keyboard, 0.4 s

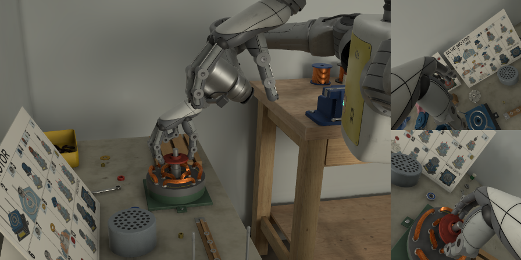R -50 461 1041, 0 100 0, -98 0 -18, 59, tips 12 10 134, 26 86 135, 7 86 135, -12 46 60. L 59 191 668, 0 100 0, 97 0 24, 104, tips 9 10 133, 25 -112 135, 6 -113 135, -11 -113 131. Base. Camera 566, 0 35 94, 100 0 0

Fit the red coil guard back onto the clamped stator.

R> f19 x15 thumb -1 -6 0 index 0 3 0 middle 0 3 1
